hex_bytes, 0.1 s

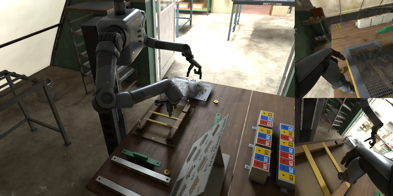R 83 796 994, 1 100 1, 2 -1 100, 26, tips 17 25 123, 25 68 125, 6 68 125, -13 40 66. L 312 832 1471, -20 90 -39, -93 -4 38, 58, tips 17 4 124, 28 -97 125, 6 -43 75, -13 -40 67. Base. Camera 893, -4 57 82, 100 6 0

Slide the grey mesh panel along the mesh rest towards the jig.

800800800800800800B998008008008008008008008008008008008007D87FE84680080080064F800800800800800800800800800800800800800800800
